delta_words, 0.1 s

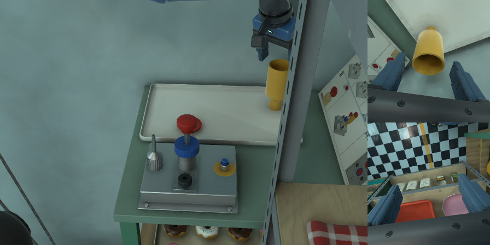R -160 520 208, 0 100 0, 9 0 100, 94. L 217 532 909, 20 96 21, -73 0 68, 75. Base. Camera 682, -1 62 79, 100 1 0

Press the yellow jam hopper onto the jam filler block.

R right 0 L right 5 down 19 away 6 tipaway 0 B500500500
